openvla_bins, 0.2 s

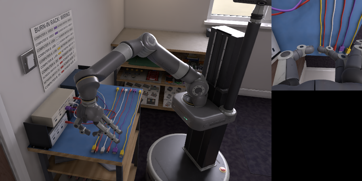R -200 201 997, -3 85 53, 98 12 -13, 9, tips 0 -20 158, 30 122 159, 0 12 163, -30 125 157. Base. Camera 756, 3 -85 -52

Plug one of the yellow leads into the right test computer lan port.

128 128 128 128 128 128 9 128 128 128 128 128 128 128 129 131 128 128 128 128 128 128
